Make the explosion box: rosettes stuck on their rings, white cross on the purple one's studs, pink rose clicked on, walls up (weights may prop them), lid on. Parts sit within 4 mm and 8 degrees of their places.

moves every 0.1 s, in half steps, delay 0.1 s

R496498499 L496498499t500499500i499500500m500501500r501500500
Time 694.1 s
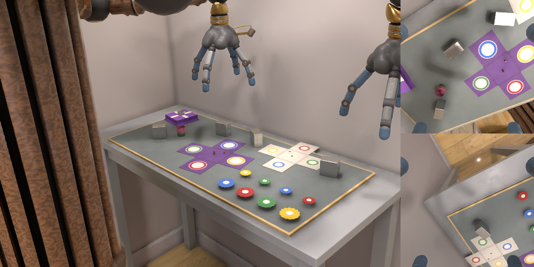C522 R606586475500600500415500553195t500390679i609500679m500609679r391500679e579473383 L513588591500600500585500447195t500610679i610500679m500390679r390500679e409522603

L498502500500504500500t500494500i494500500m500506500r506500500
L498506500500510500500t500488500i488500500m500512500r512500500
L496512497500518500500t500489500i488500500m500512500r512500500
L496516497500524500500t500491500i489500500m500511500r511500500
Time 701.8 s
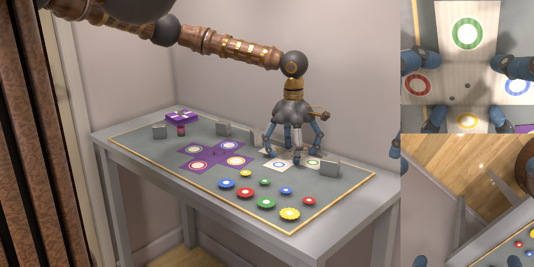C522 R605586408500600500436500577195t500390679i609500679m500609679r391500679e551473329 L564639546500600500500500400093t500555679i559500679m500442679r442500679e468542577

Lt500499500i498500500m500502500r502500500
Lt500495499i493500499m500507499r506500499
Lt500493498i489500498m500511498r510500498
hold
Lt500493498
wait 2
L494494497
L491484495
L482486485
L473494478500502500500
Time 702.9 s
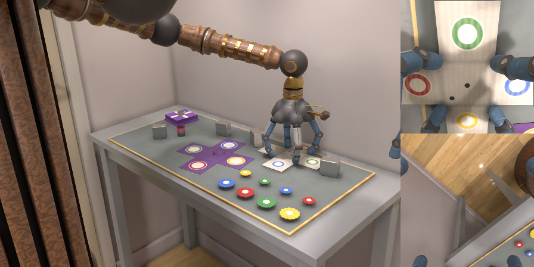C522 R605586408499600500436500577195t500390679i609500679m500609679r391500679e551473329 L563638545500600500500500400092t500554679i558500679m500442679r442500679e467541578

L478506483
L491512493
hold
L498502500
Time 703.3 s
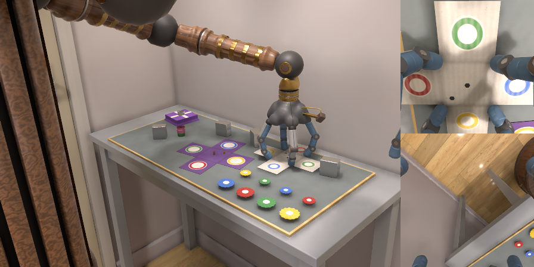C522 R605586408500600500436500577195t500390679i609500679m500609679r391500679e551473329 L560639542500600500499500400092t500554679i558500679m500442679r442500679e465542579

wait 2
Lt500494498i491500498m500510498r509500498
Lt500500499i497500499m500503499r503500499
Lt500507500i504500500m500496500r496500500
Lt500509500i506500500m500494500r494500500
Lt500508500i507500500m500493500r494500500
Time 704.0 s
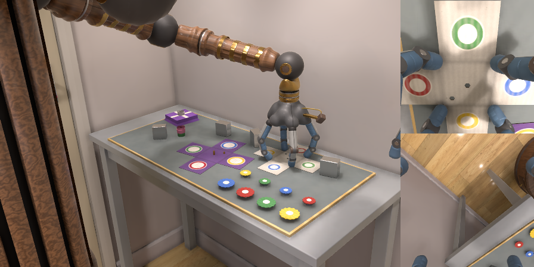C522 R605586408500600500436500577195t500390679i609500679m500609679r391500679e551473329 L560639542500600500499500400094t500556679i558500679m500442679r442500679e465542579

Lt500504500i507500500m500493500
Li505500500
Li504500500m500496499
L498492502
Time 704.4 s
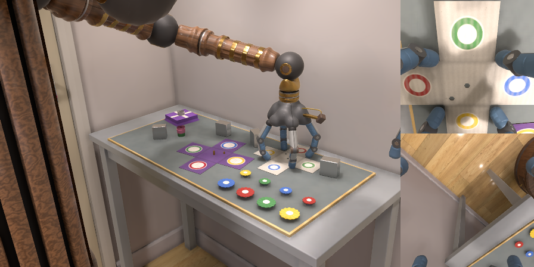C522 R605586408500600500436500577195t500390679i609500679m500609679r391500679e551473329 L560639542500600500499500400108t500564679i564500679m500436679r436500679e465542579

L498480500m500499500
L498472500i499500500m500502500
L498472502i498500500
L498478502
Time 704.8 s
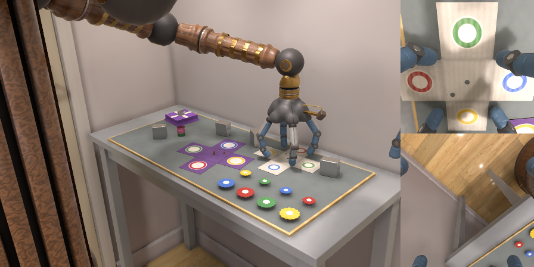C522 R605586408499600500436500577195t500390679i609500679m500609679r391500679e551473329 L560636542500600500499500400110t500564679i566500679m500434679r436500679e465540580

Li498500500
hold
hold
hold
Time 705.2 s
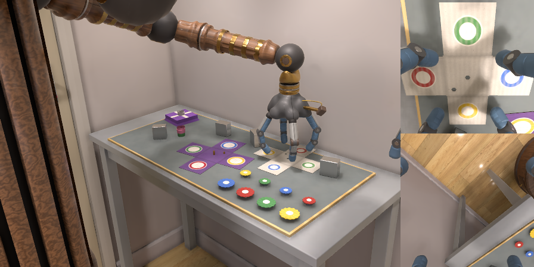C522 R605586408499600500436500577195t500390679i609500679m500609679r391500679e551473329 L560633542500600500499500400109t500564679i564500679m500435678r436500679e465539581

L493498479t500497500i497500500m500502500r503500500
L488496452t500492500i492500500m500508500r508500500
L484496427t500488500i488500500m500512500r512500500e513514482
L478496406t500488500i488500500m500512500r512500500
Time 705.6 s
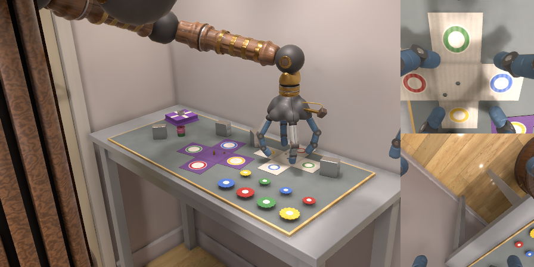C522 R605586408499600500436500577195t500390679i609500679m500609679r391500679e551473329 L559633535500600500499500400099t500559679i560500679m500440679r441500679e466539580

L478498396t500495500i495500500m500510500r505500500
L477496398t500496500i495500500m500504500r505500500
L476496396498500500500i497500499r503500499
L477496398t500492498i489500497m500508498r511500497
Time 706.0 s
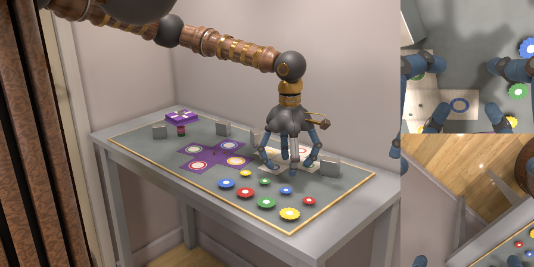C522 R605586408499600500436500577195t500390679i609500679m500609679r391500679e551473329 L554633512500600500499500400080t500549679i550500679m500450678r450500679e471542574

L477498398t500498500i497500500m500503500r503500500e530516456
L478496396t500502501i501500501m500500501r499500501e531518450
L478496396t500504501
L477496398
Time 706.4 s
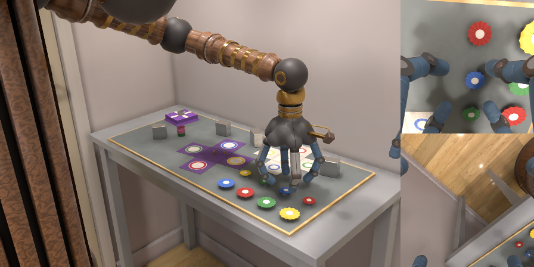C522 R605586408499600500436500577195t500390679i609500679m500609679r391500679e551473329 L550632489500600500499500400075t500547679i547500678m500453679r453500678e477545565

L477496400m500499500
L479496404
L484496425
L488496452
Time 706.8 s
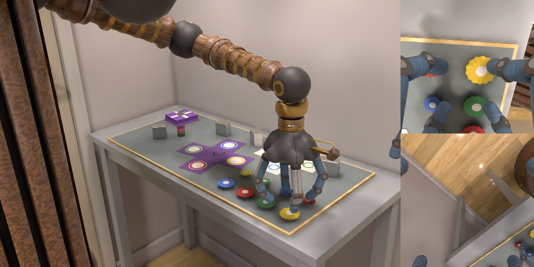C522 R605586408499600500436500577195t500390679i609500679m500609679r391500679e551473329 L545632467500600500499500400078t500549679i548500679m500452679r452500679e485546553

L491498477
hold
hold
hold
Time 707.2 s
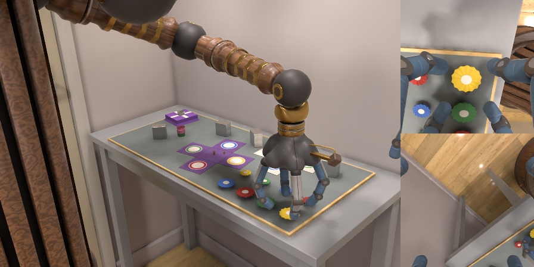C522 R605586408500600500436500577195t500390679i609500679m500609679r391500679e551473329 L545632463500600500499500400078t500549679i548500679m500451679r452500679e487547549

hold
L498498500
L498506500t500494500i495500500m500506500r505500500
L498520502t500489500i489500500m500511500r511500500e497516492
L497526504t500488500i488500500m500512500r512500500
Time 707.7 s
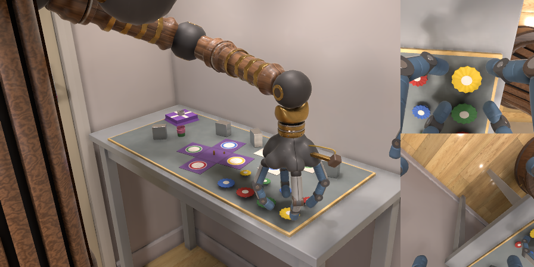C522 R605586408500600500436500577195t500390679i609500679m500609679r391500679e551473329 L545633463500600500499500400072t500545679i546500679m500454679r454500679e487547549

L498522502t500488500i488500500m500512500r512500500
L498514500t500488500i488500500m500513500r512500500
Lt500488500i488500500m500513500r512500500
Lt500498499i497500499m500504499r503500499
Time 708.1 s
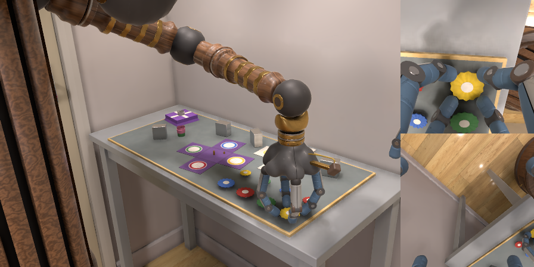C522 R605586408500600500436500577195t500390679i609500679m500609679r391500679e551473329 L545638463500600500499500400041t500530679i531500679m500469680r469500679e486550548

Lt500500499i498500498m500502498r502500498
Lt500496499i495500498m500505498r505500498
hold
hold
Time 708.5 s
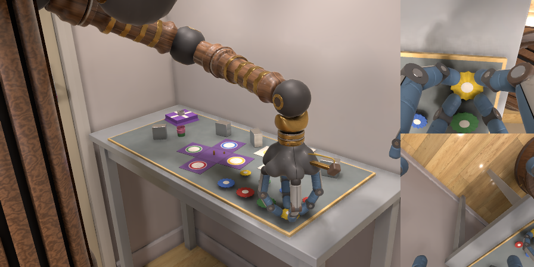C522 R605586408499600500436500577195t500390679i609500679m500609679r391500679e551473329 L545638463500600500499500400031t500525678i526500678m500474678r474500678e486550548

hold
hold
L495480507
L491464519
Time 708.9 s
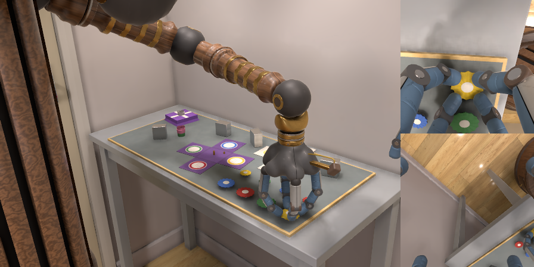C522 R605586408499600500436500577195t500390679i609500679m500609679r391500679e551473329 L544637463500600500499500400028t500523678i525500678m500475678r475501678e486550548

L483470550
L471486581
L467494598r503499499e448500574
L466498600e444500571
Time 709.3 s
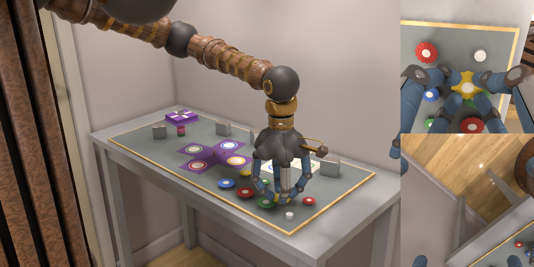C522 R605586408499600500436500577195t500390679i609500679m500609679r391500679e551473329 L540632476501600500499500400027t500523678i525500678m500476678r475501678e481547559

L467498598e445494567
L467498598e443492563
L467498596
L467500598
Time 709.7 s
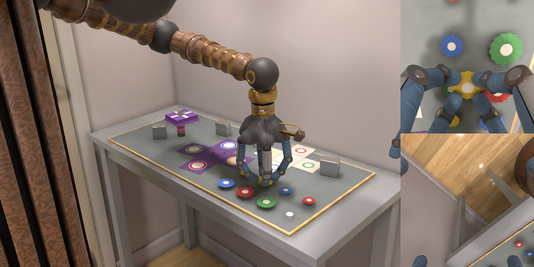C522 R605586408499600500436500577195t500390679i609500679m500609679r391500679e551473329 L533632499501600499499499400026t500523678i525500678m500477678r476500678e467546575

L467500598
L467498598
L467498598e435486546
L467498598e434488542
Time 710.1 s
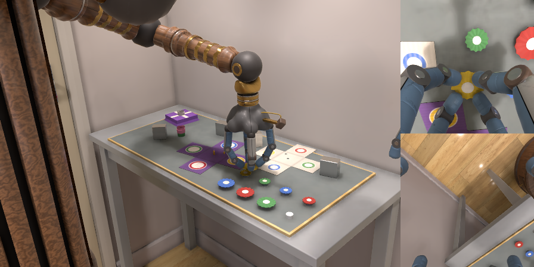C522 R605586408499600500436500577195t500390679i609500679m500609679r391500679e551473329 L526632521501600499499499400026t500523678i525500678m500477678r476500678e452542589

L467498596e436484538
L470500591e443482533
L477510564e461494519
L487520535
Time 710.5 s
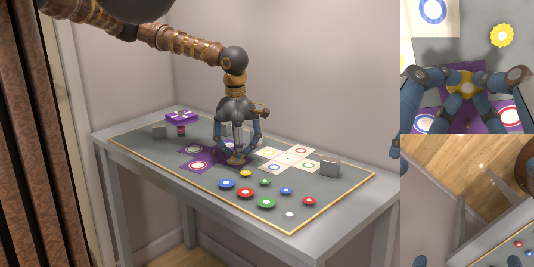C522 R605586408500600500436500577195t500390679i609500679m500609679r391500679e551473329 L520632541501600499499499400026t500523678i525500678m500477678r476500678e436539598

L494514513
hold
hold
hold
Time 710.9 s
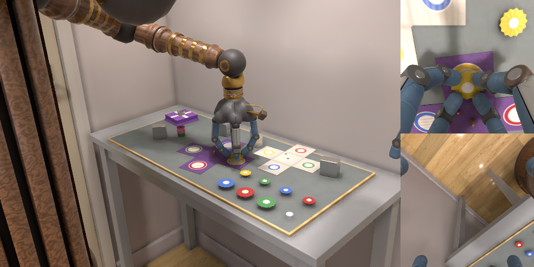C522 R605586408499600500436500577195t500390679i609500679m500609679r391500679e551473329 L519635544500600500499500400026t500523678i525500678m500477678r476500678e433540599

L496508499
L496518499
L498520500
L498516502502500500500
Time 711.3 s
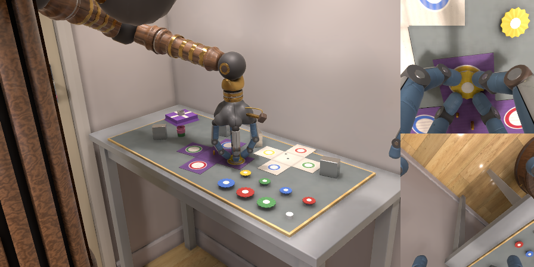C522 R605586408500600500436500577195t500390679i609500679m500609679r391500679e551473329 L519637544500600500499500400026t500523678i525500678m500477678r476500678e433541598

L498508502
L498502500
hold
hold
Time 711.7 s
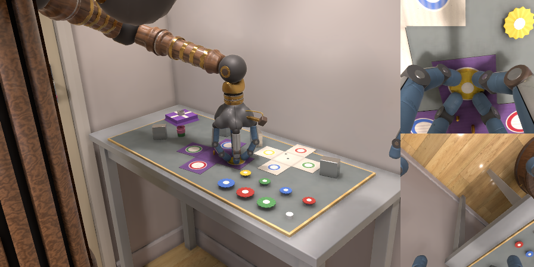C522 R605586408500600500436500577195t500390679i609500679m500609679r391500679e551473329 L519639544500600501499501400026t500523678i525500678m500477678r476500678e434541598

Lt500501500i498500499m500501499r501500499
Lt500504500i501500500m500497500r498500500
Lt500507501i505500501m500494501r495500501
Lt500508501i506500501m500493501r494500501
Lt500506501i506500501r494500501
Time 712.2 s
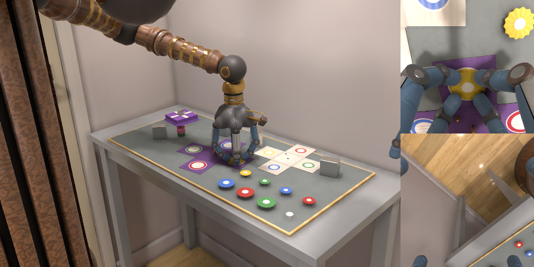C522 R605586408499600500436500577195t500390679i609500679m500609679r391500679e551473329 L519639544500600500499500400035t500528678i527500678m500473678r473500678e434541598

Lt500504501i505500501r495500501
L496496499t500503501
L496490499t500503501
L499486494t500501500i501500500r499500500
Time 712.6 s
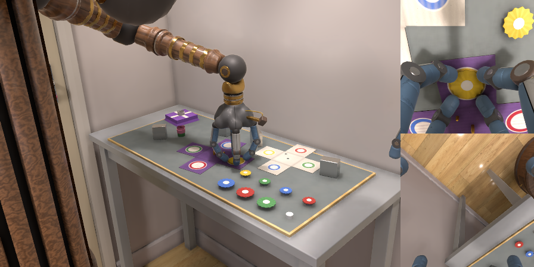C522 R605586408499600500436500577195t500390679i609500679m500609679r391500679e551473329 L519639544500600500499500400043t500532679i532500679m500470679r468500679e434541598

L498486482t500499500i499500500r501500500
L498494471
L497500465
L496508469t500499500
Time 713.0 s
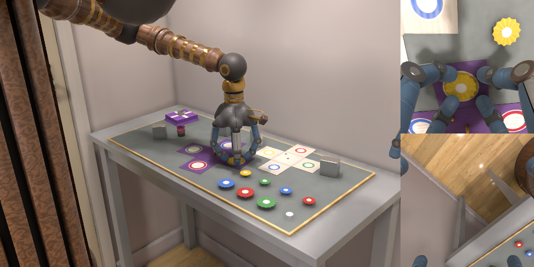C522 R605586408500600500436500577195t500390679i609500679m500609679r391500679e551473329 L519637539500600501499501400043t500532679i532500679m500469679r468500679e435541597

L498514486
L499512496
Lm500499501
L496504499
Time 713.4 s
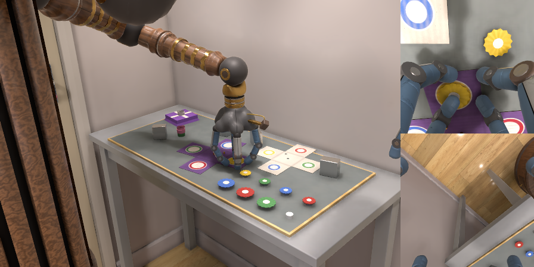C522 R605586408500600500436500577195t500390679i609500679m500609679r391500679e551473329 L519639536500600501499501400041t500531679i532500679m500470678r469500679e437542596

hold
L496504497498500500500m500498502
L499494494t500506500i505500500m500491502r495500500e498508498
L499478490t500511500i510500500m500484502r489500500
L504472468t500515500i515500500m500481501r485500500
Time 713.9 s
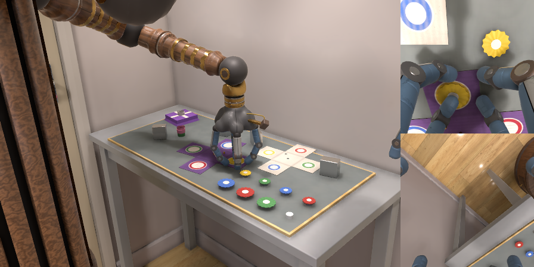C522 R605586408499600500436500577195t500390679i609500679m500609679r391500679e551473329 L519638535500600501499501400049t500534679i534500679m500466679r466500679e437543596

L513478435t500512500i513500500m500488500r487500500
L518488410
L521492404m500499499e565520454
L521494404
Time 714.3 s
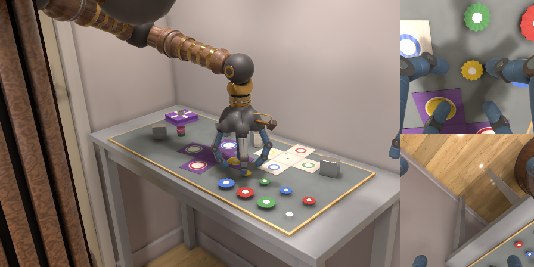C522 R605586408500600500436500577195t500390679i609500679m500609679r391500679e551473329 L522634520500600501499501400077t500548679i548500679m500451679r452500679e446543592

L519494404
L519494404
L519494404e563518440
L519494404
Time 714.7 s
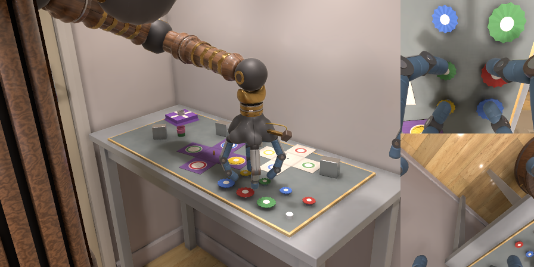C522 R605586408500600500436500577195t500390679i609500679m500609679r391500679e551473329 L528633499500600501499501400077t500548679i548500679m500451679r452500679e461546580

L518494408
L517494422
L512496443
L504498468
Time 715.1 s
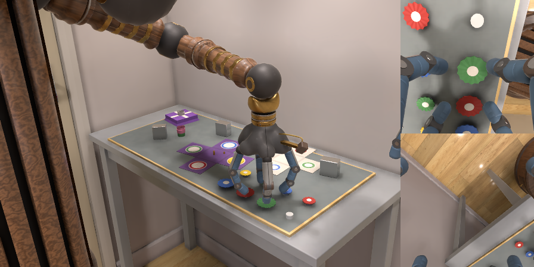C522 R605586408499600500436500577195t500390679i609500679m500609679r391500679e551473329 L532632480499600501499501400077t500548679i548500679m500451679r452500679e474549566

L500498488
hold
hold
hold
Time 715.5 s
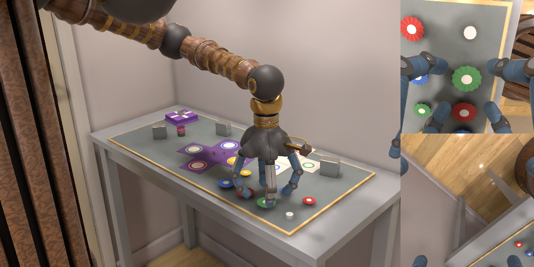C522 R605586408500600500436500577195t500390679i609500679m500609679r391500679e551473329 L533632477500600500499500400077t500548679i548500679m500451679r452500679e476549563

hold
hold
L496500501
hold
hold
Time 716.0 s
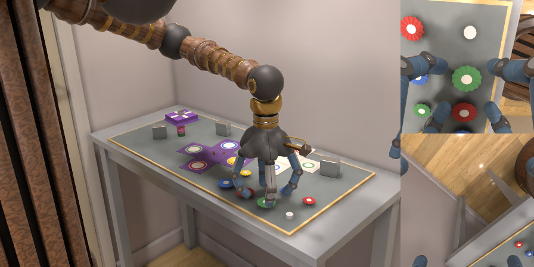C522 R605586408499600500436500577195t500390679i609500679m500609679r391500679e551473329 L532632477500600500499500400077t500548679i548500679m500451679r452500679e476549564

L498498502
hold
L498500500t500496500i496500500m500503500r504500500
L498514502t500491500i491500500m500508500r509500500
L496526501t500487500i487500500m500512500r513500500
L498524502t500487500i487500500m500512500r513500500e493518493
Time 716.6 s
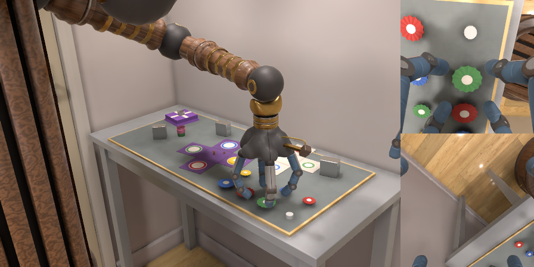C522 R605586408499600500436500577195t500390679i609500679m500609679r391500679e551473329 L533632477500600500499500400074t500546679i547500679m500453679r453500679e476549564

L498518500t500487500i487500500m500512500r513500500
Lt500488500i487500500m500512500r513500500
Lt500494499i493500499m500512499r507500499
L498498502t500499500i493500499m500506500r507500499
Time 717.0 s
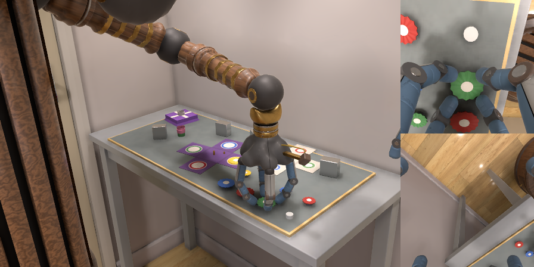C522 R605586408500600500436500577195t500390679i609500679m500609679r391500679e551473329 L532638477500600500499500400040t500528679i530500680m500469679r470500680e475552563

L498500502t500499499i497500499m500501499r503500499
Lt500496499i495500498m500502498r505500498
hold
hold
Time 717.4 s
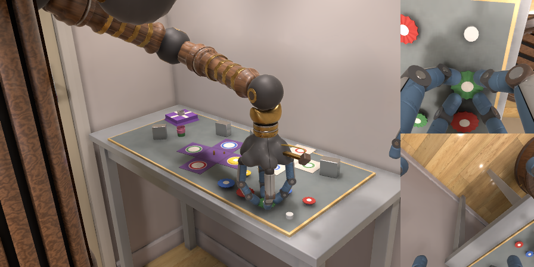C522 R605586408499600500436500577195t500390679i609500679m500609679r391500679e551473329 L532638477500600500499500400030t500525679i525500679m500475678r475500679e474552563

L495480505
L490464517
L474470545
L460484573
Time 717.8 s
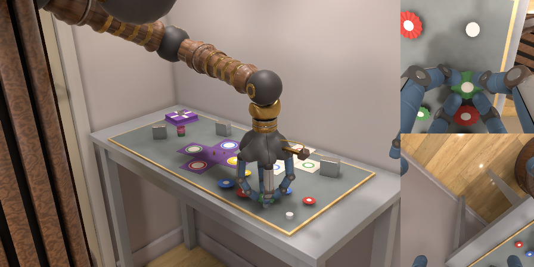C522 R605586408499600500436500577195t500390679i609500679m500609679r391500679e551473329 L532634479500600500499500400028t500522678i525500679m500475677r476500679e474550565

L452494588e434494568
L451498592e428494567
L452500590e429488563
L454498589e430484559
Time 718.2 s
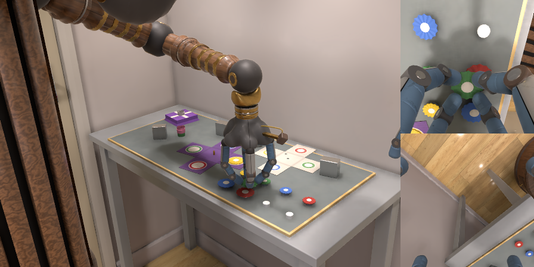C522 R605586408499600500436500577195t500390679i609500679m500609679r391500679e551473329 L522632497501600500499500400028t500522678i525500679m500475677r476500679e459548580

L454498591e426482555
L452500590e422480552
L452498590e423478548
L452498590e421476544
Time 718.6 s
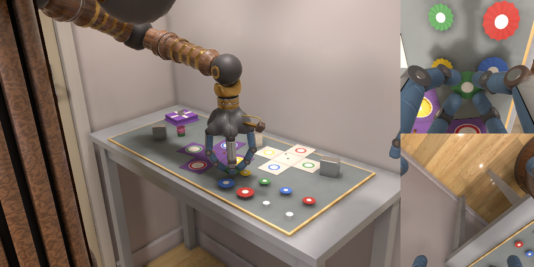C522 R605586408499600500436500577195t500390679i609500679m500609679r391500679e551473329 L512632517501600500499500400028t500522678i525500679m500475677r476500679e442544593

L454498591e420474540
L454500591e421472536
L452500590e421472530
L452498590e422470526
